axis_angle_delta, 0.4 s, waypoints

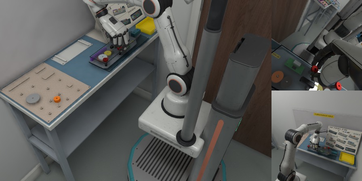R 496 -95 71, 0 0 -100, -100 -3 0, 19, tips 21 47 176, 34 87 178, 9 87 178, -14 57 93, -30 56 84. Base. Camera -232 810 872, 40 -59 -70, -83 -56 0

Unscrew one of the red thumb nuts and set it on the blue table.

position: 0.0 0.0 0.0; rotation: 0.00 0.03 1.00 3.0; gripper: 0.0; thumb: 0.3 2.6 -1.0; index: -0.2 -1.4 -0.5; middle: -0.1 -1.2 -0.6; ring: 0.0 0.0 -0.7; little: 0.1 0.2 -0.6
base: 0.0 0.0 0.0
